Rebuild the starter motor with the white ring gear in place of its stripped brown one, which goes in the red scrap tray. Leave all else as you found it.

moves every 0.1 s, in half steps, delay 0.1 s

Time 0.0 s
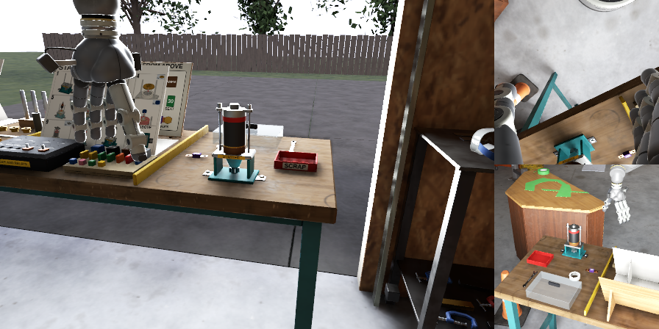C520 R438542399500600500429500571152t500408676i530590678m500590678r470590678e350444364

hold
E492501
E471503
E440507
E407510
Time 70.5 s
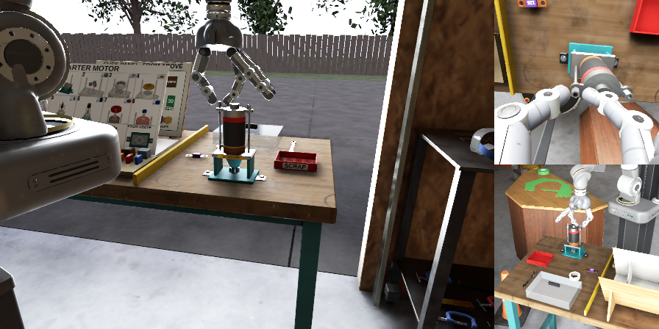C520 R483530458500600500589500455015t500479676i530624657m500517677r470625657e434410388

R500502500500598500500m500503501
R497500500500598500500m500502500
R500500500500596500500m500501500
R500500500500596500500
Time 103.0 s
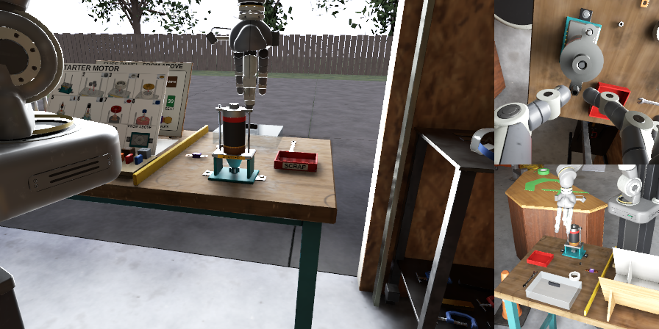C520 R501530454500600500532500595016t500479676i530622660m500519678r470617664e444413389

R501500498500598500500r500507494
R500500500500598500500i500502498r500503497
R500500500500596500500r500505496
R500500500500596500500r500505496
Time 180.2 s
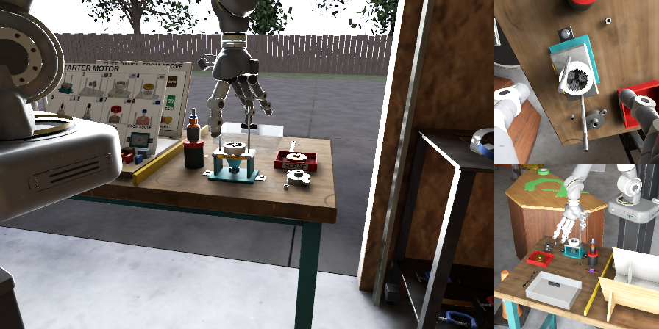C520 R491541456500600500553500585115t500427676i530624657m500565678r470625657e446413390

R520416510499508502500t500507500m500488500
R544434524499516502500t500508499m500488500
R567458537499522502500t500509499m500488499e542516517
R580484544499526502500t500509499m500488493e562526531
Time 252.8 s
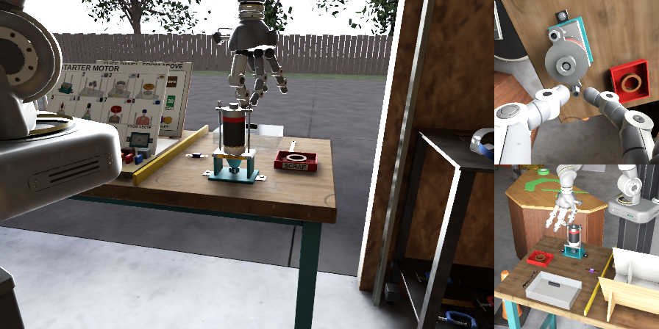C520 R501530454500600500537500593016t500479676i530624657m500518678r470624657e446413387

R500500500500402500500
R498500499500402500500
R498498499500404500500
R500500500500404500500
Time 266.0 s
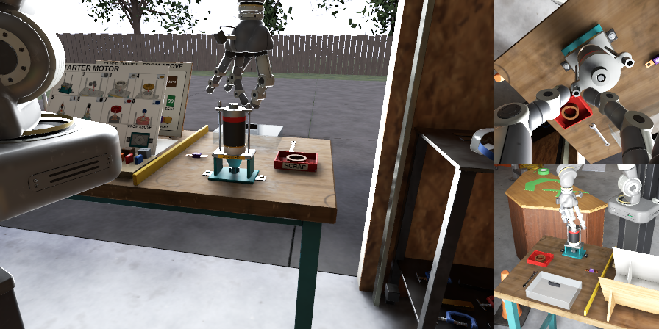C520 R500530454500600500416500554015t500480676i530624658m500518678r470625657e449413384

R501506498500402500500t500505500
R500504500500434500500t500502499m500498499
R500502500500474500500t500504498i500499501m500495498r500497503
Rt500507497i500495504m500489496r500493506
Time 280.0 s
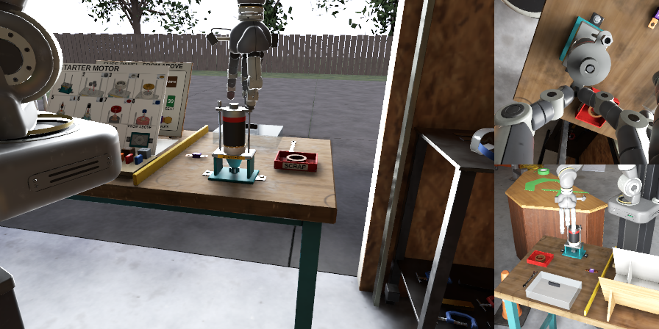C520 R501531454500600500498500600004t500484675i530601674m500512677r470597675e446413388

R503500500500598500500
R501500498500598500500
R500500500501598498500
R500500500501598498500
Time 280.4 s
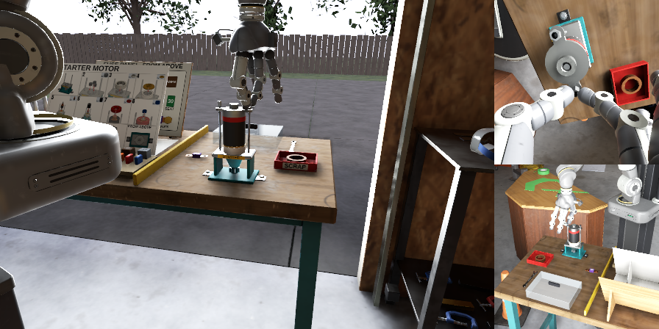C520 R501531454500600500567500574004t500484675i530600674m500512677r470595676e444413389

R501500498500598500500
R501502498500598500500
R500500500500598500500
R500500500500598500500
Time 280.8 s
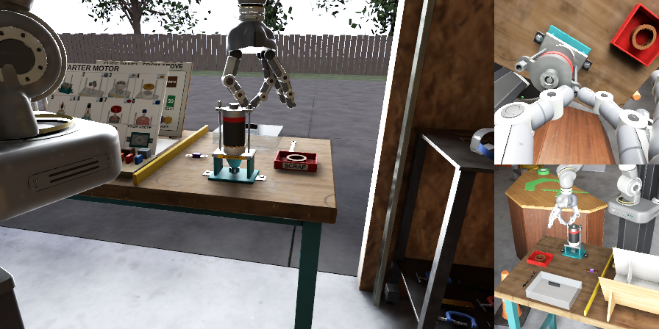C520 R501531454500600500600500507004t500484675i530600675m500511677r470595676e443413391

R500502500500598500500e500500500
R500500500500596500500
R500500500500596500500
R500500500500598500500
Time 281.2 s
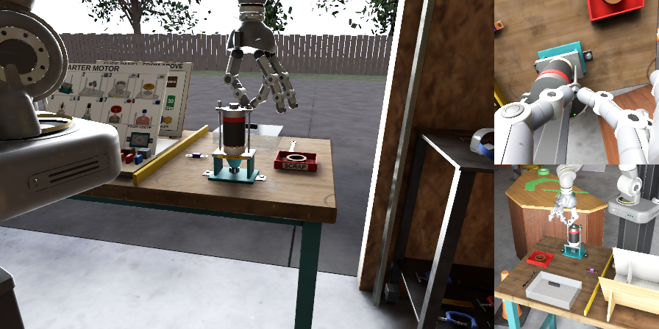C520 R501531454500600500572500430004t500484675i530600675m500511677r470595676e442413392

R500500500501598498500
R500500500501598498500
R500500500500598500500
R502500501500598500500
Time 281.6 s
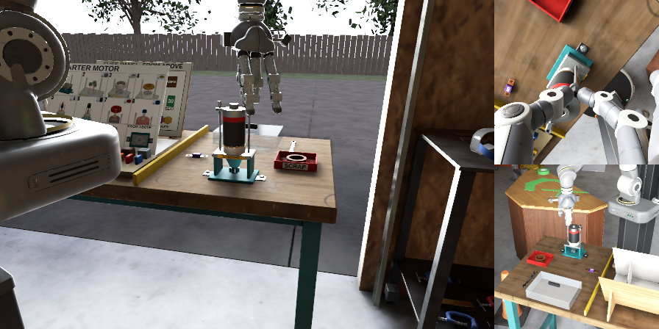C520 R501531453500600500504500400004t500484675i530600675m500511677r470595676e440412393

R500500503500598500500
R499500502500592500500t500506498i500499500m500491497
R502498501500556500500t500502500m500497499
R502496501498510499500t500499500i500501500m500501500
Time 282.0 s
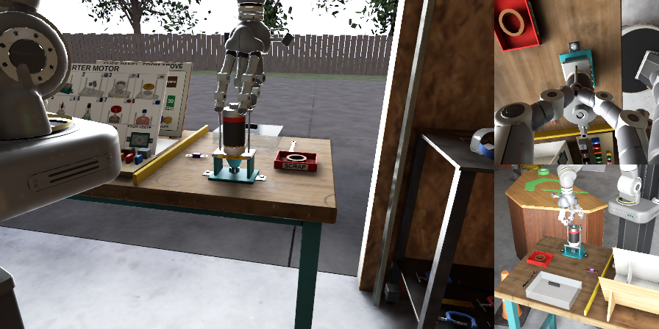C520 R501531454500600500446500416003t500485675i530599675m500512677r470595676e439412394

R502496501498460499500t500497500i500501500m500502499
R500500500500420500500t500495500m500503499
R500500500500404500500t500497500
R501500498500404500500
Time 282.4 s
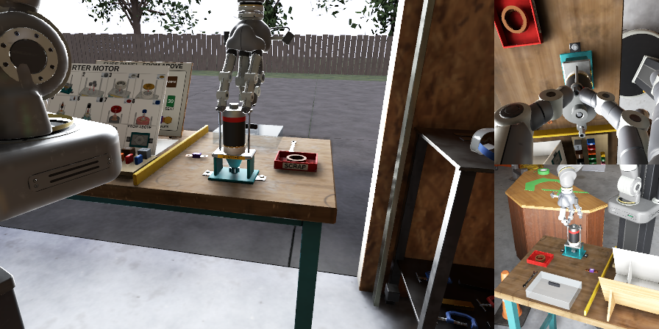C520 R501530454501600500491500400010t500481675i530600675m500515677r470595676e440412393

R500500500499404502500t500499501i500510494m500503501r500512494
R500500500499404502500t500498501i500514491m500503501r500519490
R503500500500404500500i500514491r500519489
R500500500502402501500i500512491r500513491
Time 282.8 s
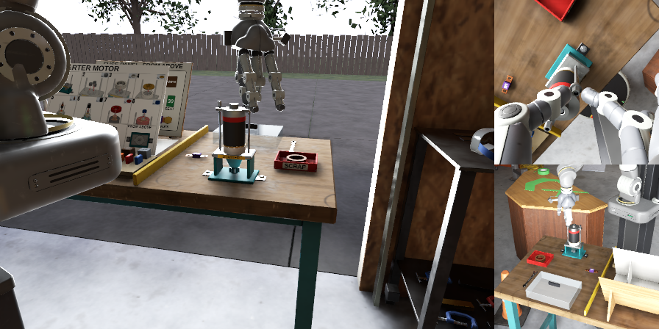C520 R501530454500600500561499421014t500480676i530612667m500518678r470612667e441412392

R500500500502402501500i500511491
R500500500500404500500t500499500i500509493m500501500r500505496
R500500500500404500500r500505496
R497500500500404500500i500502498r500505496e512500491
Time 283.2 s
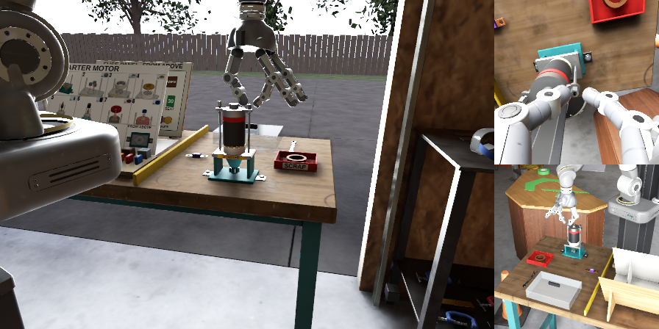C520 R501530454500600500597500474014t500481675i530624658m500518678r470618663e442412391

R497500500500404500500t500498501i500501499r500505496
R500500500500404500500t500497501
R500502500500402500500t500503501m500496501r500503497
R500504500500400500500
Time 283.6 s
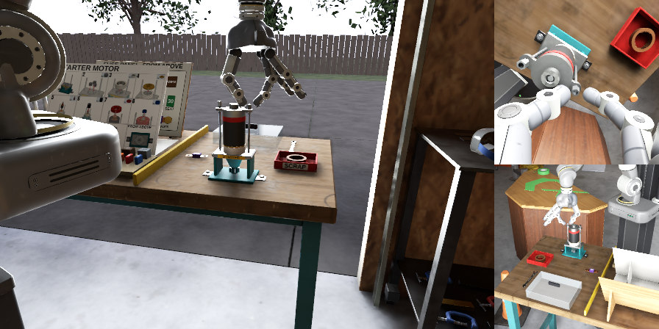C520 R501530454500600500588500547016t500479676i530623659m500519678r470623658e444412389

R500506500500416500500t500505500m500495500
R500502500500456500500t500503499m500497499
Rt500505498i500499500m500493497r500497503
R502500501t500508497i500495504m500489495r500493506
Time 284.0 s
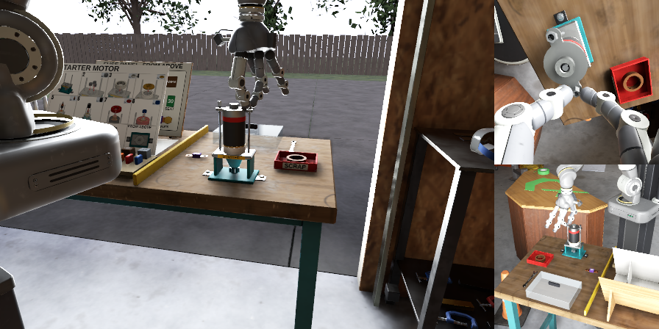C520 R501531454500600500555500583008t500483676i530623659m500514678r470624657e445413389

Rt500509497i500492506m500487495
Rt500509496i500493505r500492506
R500500500500502500500t500509496i500496503r500492506
R500500500500534500500i500499501r500492506
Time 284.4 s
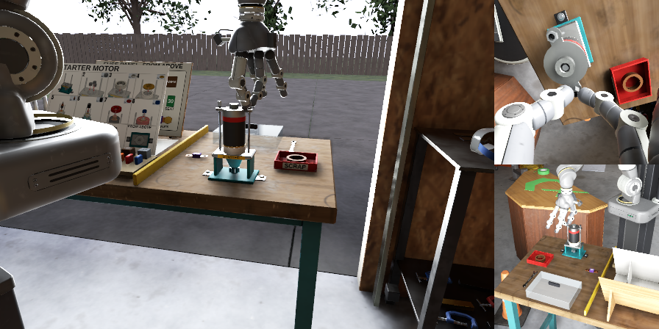C520 R501531454500600500556500583004t500484675i530609670m500512677r470616664e445413389

R502500501500574500500t500508497m500490496r500492505
R502500501500594500500i500501499r500492505
R503500500500598500500r500492505
R503500500500598500500r500492505
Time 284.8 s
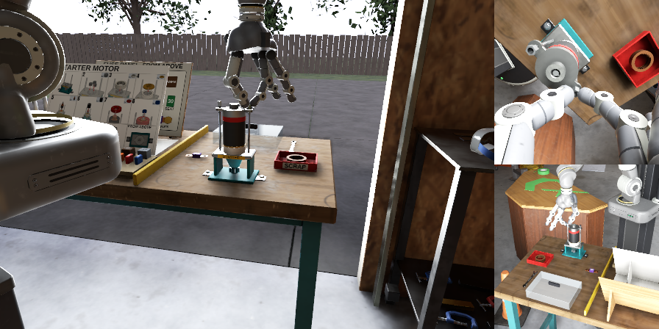C520 R501531454500600500592500540004t500484675i530608670m500512677r470606671e444413390

R500500500500598500500i500497502m500491496
R500500500500598500500i500495503
R500500500500598500500r500499500
R500500500498598499500t500507497i500498501
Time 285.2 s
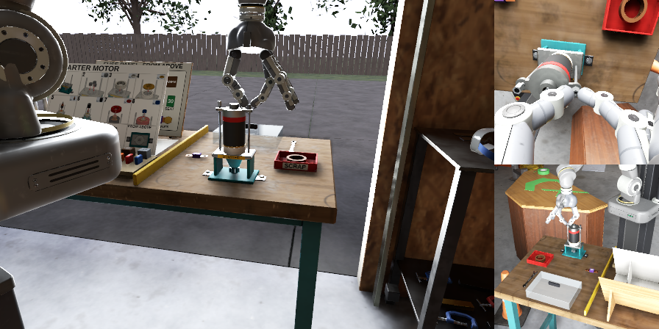C520 R501531454500600500594500466004t500484675i530605672m500512677r470600675e442412392

R500500500498598499500i500498501r500499500
R500500500500598500500i500498501r500497501
R500500500500594500500t500506498m500492497e498500499
R502500501500562500500t500502499i500500499m500497499r500499500
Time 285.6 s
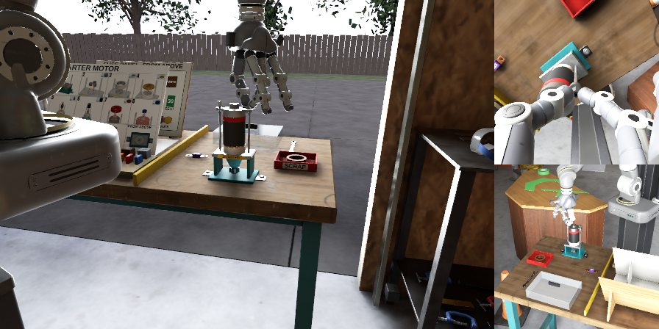C520 R501531454500600500545500411004t500485675i530602673m500512677r470597675e441413393

R502500501501524498500t500499500i500501499m500501500r500502499
Rt500498500m500502500
R500500500500500500500t500496500m500502499
Rt500496500i500501500m500502499
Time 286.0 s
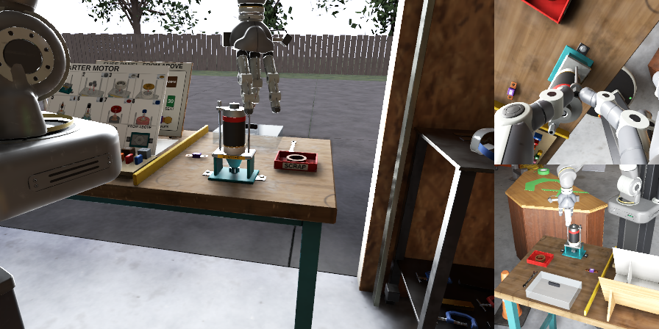C520 R501531454500600500527500404008t500483675i530603672m500514678r470598675e441412392

Rm500502500r500501500
Ri500505497m500502500r500507497
Ri500512492m500502501r500515491
Rt500499500i500514490m500502501r500516490
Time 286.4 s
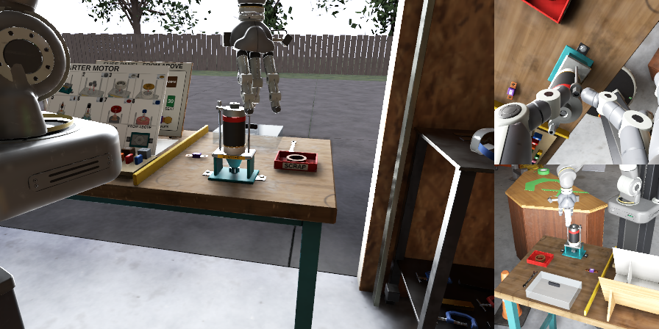C520 R501531454500600500527500404013t500480675i530606671m500516677r470603673e441413392

Ri500513490m500502501r500516488
Ri500510492r500512491
Rr500508493
Ri500504497
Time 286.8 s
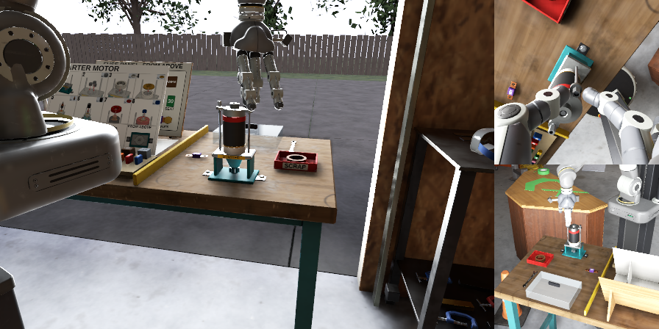C520 R501531454500600500527500404016t500479675i530623658m500518678r470622659e441413392

R500488500r500502498
R500472500500498500500
R496460499500476500500r500501499
R493454499500450500500i500501499
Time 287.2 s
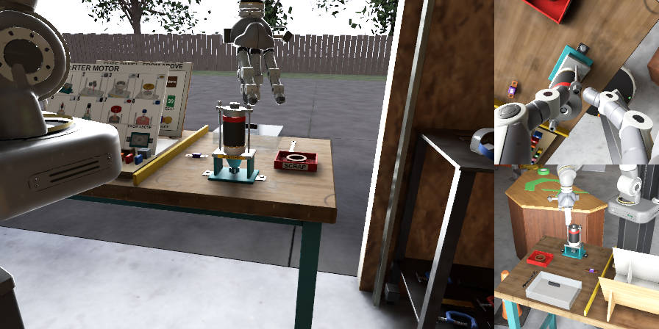C520 R501526454500600500535500406016t500479675i530624658m500518678r470624657e439412390

R490466503500426500500
R488486503500410500500
R486498505499402502500i500502498
R485500503499400502500
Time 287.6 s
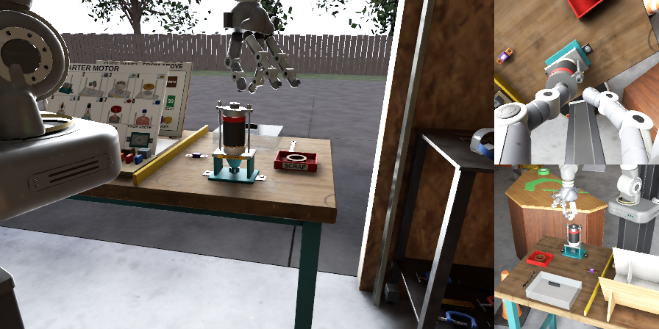C520 R498521454500600500579500439016t500479675i530623659m500518678r470625657e437411388

R485500503500400500500
R486500502500402500500
R486498502500402500500
R488498503500400500500
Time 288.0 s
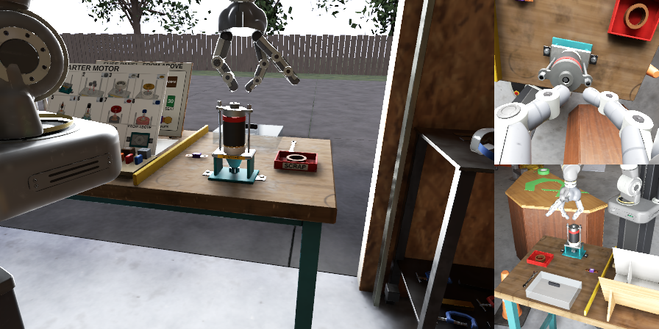C520 R495521455500600500599500511016t500479675i530623659m500518678r470625657e436410387

R485498503500400500500
R486500502500402500500
R486500502500402500500
R485498503500402500500
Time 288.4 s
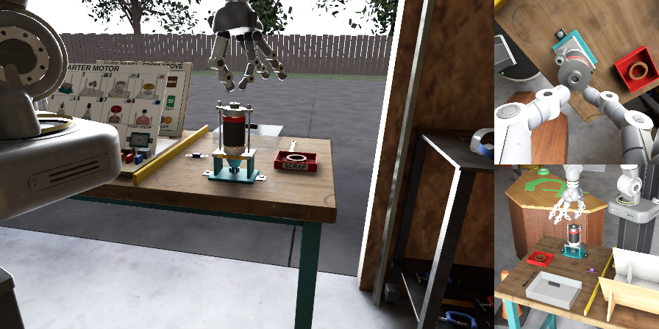C520 R492521456500600500556500583016t500479675i530623659m500518678r470625657e435410386

R486498505500400500500
R488498503500400500500
R488500503498402499500
R486500502498402499500
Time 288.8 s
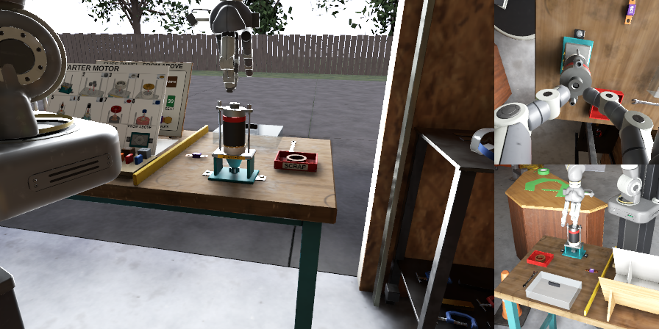C520 R489520456500600500492500600016t500479675i530623659m500518678r470625657e434410385

R485498503499402502500
R486498502499402502500
R486500502500400500500
R485500503500400500500
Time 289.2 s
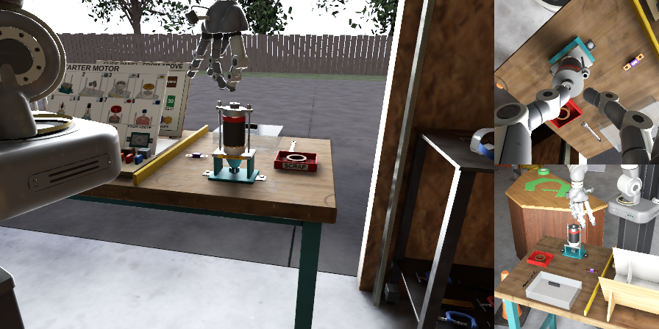C520 R486520457500600500425500566016t500479675i530623659m500518678r470625657e434409384

R486500505500402500500
R488506503500404500500
R489526501500424500500
R493546502500450500500
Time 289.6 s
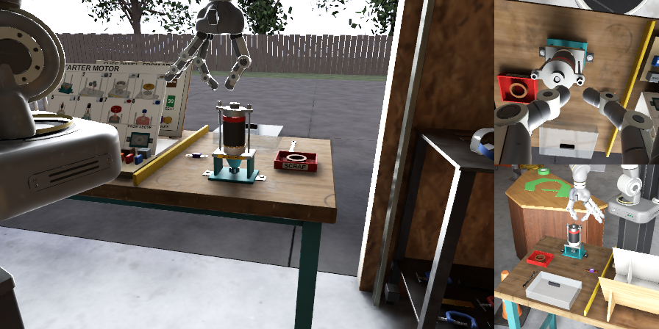C520 R483521458500600500400500498016t500479675i530623659m500518678r470625657e434409384

R496546502500476500500
R499534502500492500500
R498518499
Rt500499501
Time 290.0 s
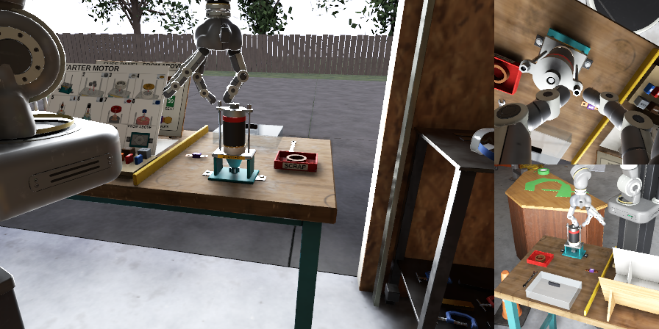C520 R482530458500600500402500481015t500480675i530623659m500518678r470625657e437410386

hold
Rt500498501
hold
R501500498500504500500t500497501
R504500498500506500500t500501501i500502498m500498500
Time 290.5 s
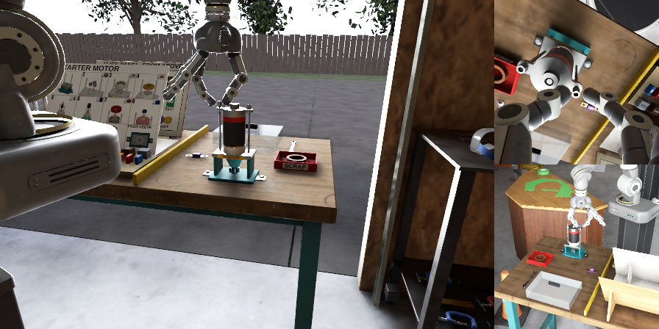C520 R482531458500600500402500482015t500480675i530623659m500518678r470625657e437410386

R504500498500506500500t500504501m500495500
Rt500504500
Rt500501500m500498500
Rt500504498i500501499m500494497r500497503
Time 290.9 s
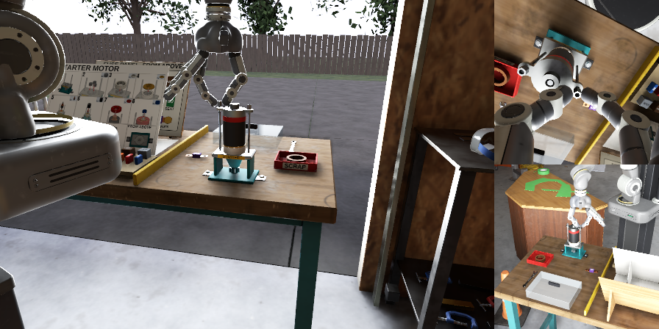C520 R482531458500600500401500485008t500484676i530622660m500515678r470625657e437410386

Rt500505498i500497503m500492497r500493506
R500500500500502500500t500503499i500494505m500494498r500493506
R500498500500532500500t500503499i500494505m500494498r500492506
R500498500500572500500i500494504m500493498r500492506
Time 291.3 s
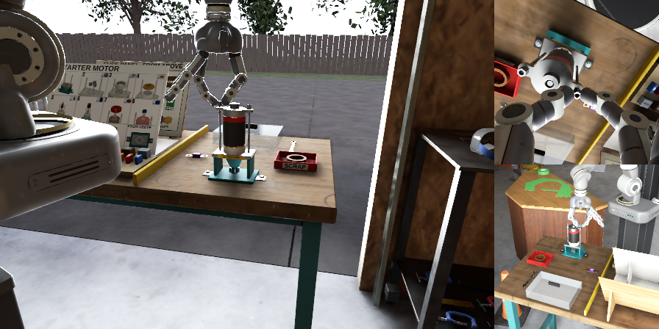C520 R482531458500600500401500489006t500485675i530618663m500514678r470618662e437410386

R500500500500592500500t500505498i500495504m500492497r500492506
R500500500500596500500i500495504m500490496r500492505
R502500501500596500500t500506498i500493505m500490496r500492505
R502500501500594500500t500507497i500496502m500488495r500492505
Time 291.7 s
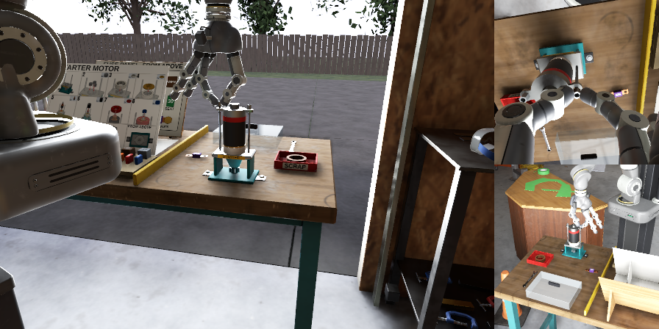C520 R482531458500600500422500563006t500485675i530610669m500514678r470607670e436410387

R502500501500594500500t500508497i500498501m500487495r500492505
R502498501500596500500i500498501r500493504
R502498501500596500500i500494503
R502500501500596500500m500488495
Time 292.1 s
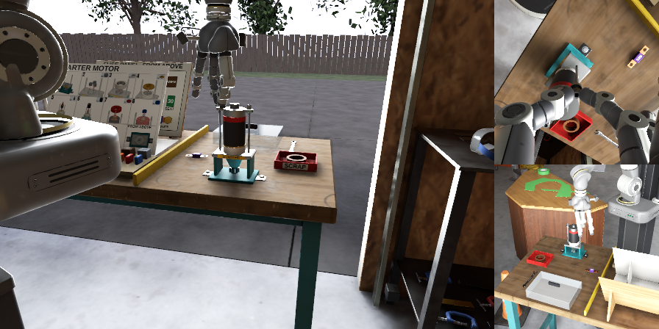C520 R482531458500600500476500597005t500485675i530607671m500513678r470600674e435410388

R502500501500594500500
R502498501501594498500i500495503m500489495r500498501
R503498500501596498500
R503500500500596500500t500508497i500496502m500490496
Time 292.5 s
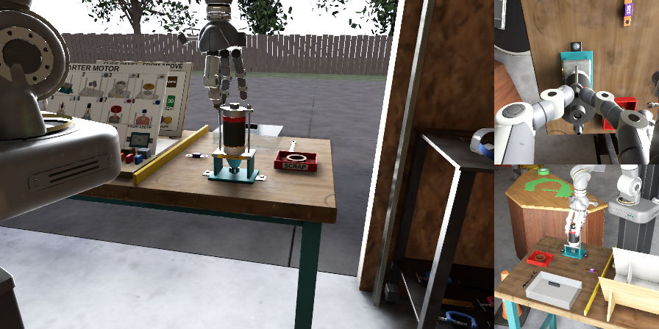C520 R482531458500600500547500588005t500484676i530600674m500513677r470598675e434410388

R504500501500594500500i500499500
R504500501500594500500i500499500r500499500
R503500500500596500500t500508497i500498500
R503500500500596500500
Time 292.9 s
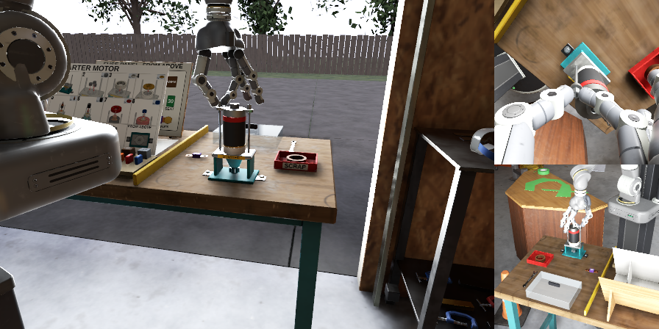C520 R482531458500600500594500534005t500484676i530597675m500512677r470596676e434410389

R503500500501594498500i500498501m500491496r500498500e501500496
R503500500501594498500
R503498500500596500500
R503500500500596500500
